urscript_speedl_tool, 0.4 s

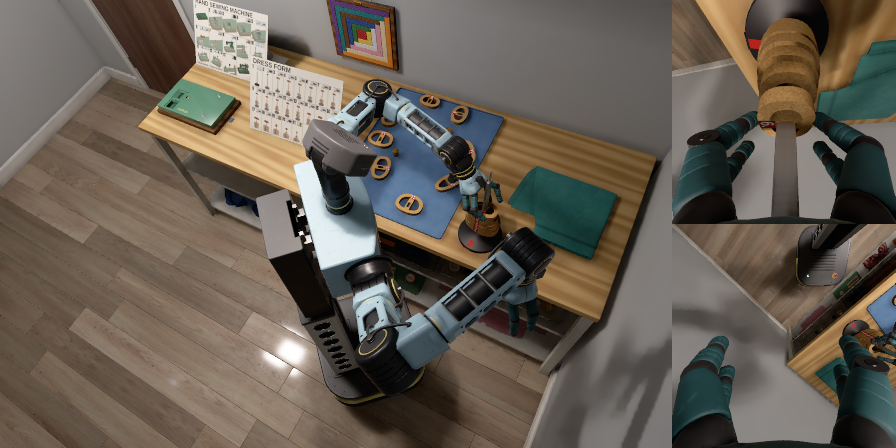R 204 1013 384, 0 100 0, -25 0 97, 112, tips 19 -66 131, 19 66 131, -19 66 131, -19 -66 131. L 252 1322 802, 43 80 -42, 69 1 73, 51, tips 19 35 130, 19 -31 131, -19 -42 131, -19 42 131. Base. Camera 1504, -14 85 51, 99 16 0

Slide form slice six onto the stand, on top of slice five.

speedl(in_tool([0.000, 0.000, 0.000, 0.00, 0.00, 0.00]), a=5) # right
rq_move(0) # right
set_thumb([0.000, 0.000, 0.000]) # right
set_index([0.000, 0.000, 0.000]) # right
set_middle([0.000, 0.000, 0.000]) # right
set_ring([0.000, 0.000, 0.000]) # right
speedl(in_tool([0.003, 0.000, 0.003, 0.00, 0.00, 0.00]), a=5) # left
rq_move(173) # left
set_thumb([0.000, 0.000, 0.000]) # left
set_index([0.000, 0.000, 0.000]) # left
set_middle([0.000, 0.000, 0.000]) # left
set_ring([0.000, 0.000, 0.000]) # left
set_base([0.000, 0.000, 0.000])
